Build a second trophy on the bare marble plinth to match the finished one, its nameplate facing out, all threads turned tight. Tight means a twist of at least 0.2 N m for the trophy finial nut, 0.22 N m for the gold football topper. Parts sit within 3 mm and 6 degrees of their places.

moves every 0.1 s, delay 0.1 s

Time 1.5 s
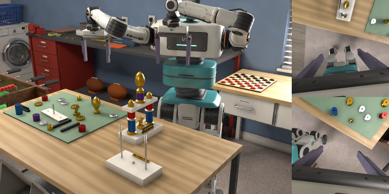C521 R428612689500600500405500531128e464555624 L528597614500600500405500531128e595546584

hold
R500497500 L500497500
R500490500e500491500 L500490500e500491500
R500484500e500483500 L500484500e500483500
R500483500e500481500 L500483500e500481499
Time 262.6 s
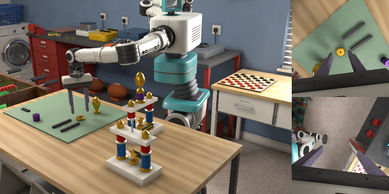C521 R566605806500600500540500592128e498548777 L419649597500600499408500462057e480569555

hold
L500500499500501500500
hold
hold
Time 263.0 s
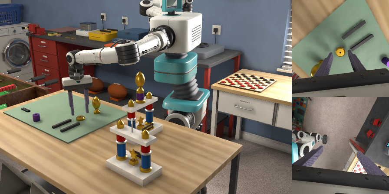C521 R566605806500600500540500592128e498548777 L419651597500600500407500462057e480569555

L501510500
L501518500
L501516500
L500510500
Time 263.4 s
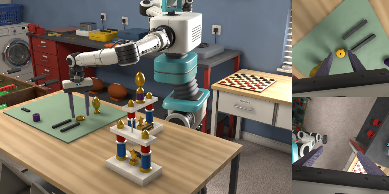C521 R566605806500600500540500592128e498548777 L420655596500600500407500463057e480570555

L500505501
hold
hold
L500500500500500500460
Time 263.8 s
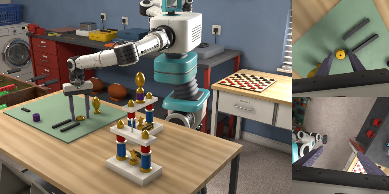C521 R566605806500600500540500592128e498548777 L420657597500600500407500463057e479570555

L500500500500500500460
L500500500500500500460
hold
L500500500500500500460
L500500500500500500490
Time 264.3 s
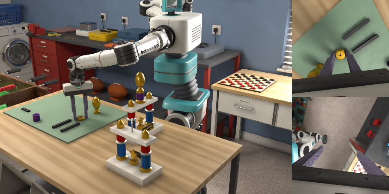C521 R566605806500600500540500592128e498548777 L420657597500600500407500463041e479570555

L500500500500500500490
L500500500500500500490
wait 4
L501488499
L502476496
L507466488
L514462479
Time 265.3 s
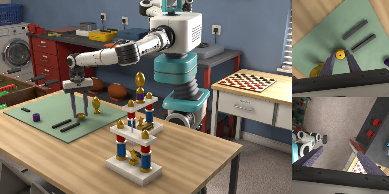C521 R566605806500600500540500592128e498548777 L420652596500600500407499463041e481569555

L521467469e536491488
L525476462e542491489
L527482458501501499500
L528483457500502499500
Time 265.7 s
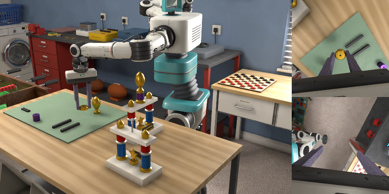C521 R566605806500600500540500592128e498548777 L428638583499600500407499463041e496565550

L528483457
L528483458
L527483457e534495502
L527483457500501499500e532498503
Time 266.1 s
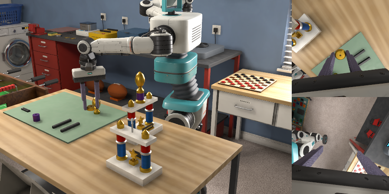C521 R566605806500600500540500592128e498548777 L441631564499600500407499464041e514559549

L528484457e529498504
L528483457499501500500e526497505
L528483458
L527484458
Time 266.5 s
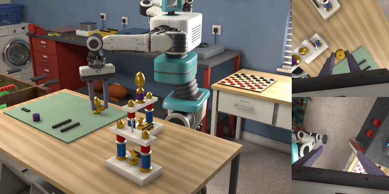C521 R566605806500600500540500592128e498548777 L453623545499600500406500466041e528559551

L527484457500501499500
L528483456
L528483457499501500500e509499503
L528483458
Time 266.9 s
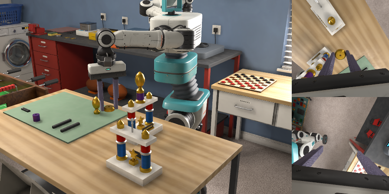C521 R566605806500600500540500592128e498548777 L465616526500600501406500467041e535556553

L527483457
L527483457499501499500
L528484457
L526485459
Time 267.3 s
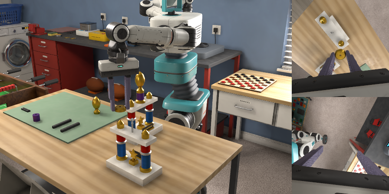C521 R566605806500600500540500592128e498548777 L477608508499600501405500468041e535555553

L521493467
L514502476
L507507487499501499500
L502507495
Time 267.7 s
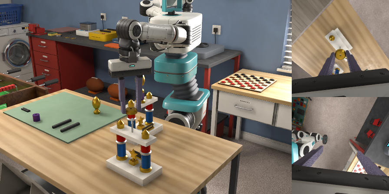C521 R566605806500600500540500592128e498548777 L486605493499600501405500469041e530553552

L499504500499500500500
L499501501
hold
hold
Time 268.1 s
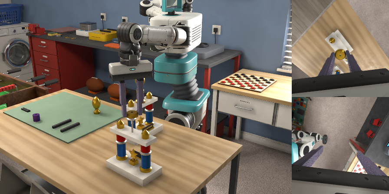C521 R566605806500600500540500592128e498548777 L487607492500600500405500469041e530553552

L500503500
L500507500
L500508500
L500507500
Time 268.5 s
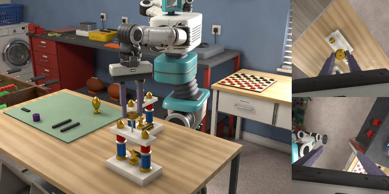C521 R566605806500600500540500592128e498548777 L487608492500600500405500469041e530554552

L500504500
L500502500
hold
hold
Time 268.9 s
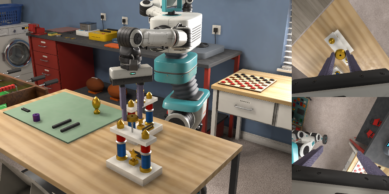C521 R566605806500600500540500592128e498548777 L487610492500600500405500469041e531555552

L500508500
L500517500e503510499
L500523500e505515499
L500524500
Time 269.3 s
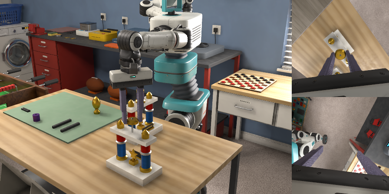C521 R566605806500600500540500592128e498548777 L487614492500600500405500469041e531557552

L500517500
L500509500500500500513
L500504500
hold
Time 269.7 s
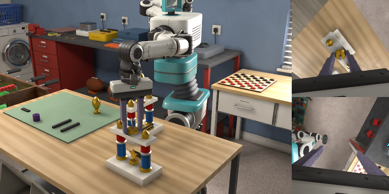C521 R566605806500600500540500592128e498548777 L487622492500600500405500469041e532561551

hold
hold
hold
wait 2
L500488500
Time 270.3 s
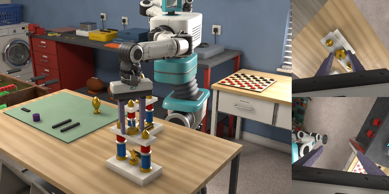C521 R566605806500600500540500592128e498548777 L487622492500600500405500469054e532561551

L500475501500500500492
L496462504
L490458508
L477474518
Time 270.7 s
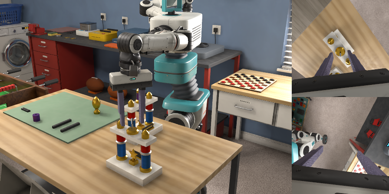C521 R566605806500600500540500592128e498548777 L486612493500600500405500469048e531556552

L464495528
L459508533e495505498
L458512534e491509496
L458513534
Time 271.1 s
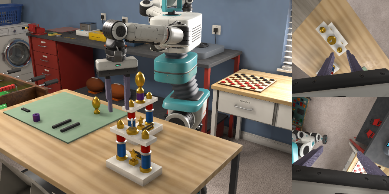C521 R566605806500600500540500592128e498548777 L473607503500600499405500469046e529554552

L459513533
L459514533
L459514533
L459514534
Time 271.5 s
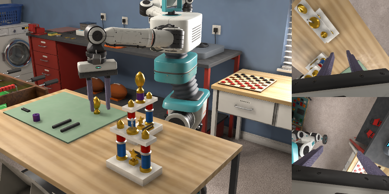C521 R566605806500600500540500592128e498548777 L455613518500600499405500469046e522556550

L459513534e472508497
L459513534e470510498
L459514534e469509500
L460514534e468508502
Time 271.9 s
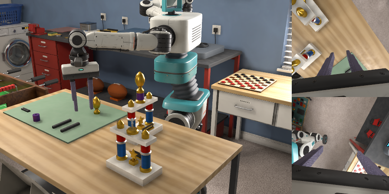C521 R566605806500600500540500592128e498548777 L436619533500600500405500469046e509558549

L460513534e465509504
L460513534e465514505
L460514534
L459513535
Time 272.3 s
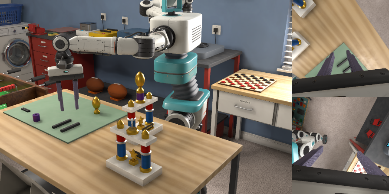C521 R566605806500600500540500592128e498548777 L419625548501600500405501469046e494563551

L461514535
L461514535
L461514535
L461513535
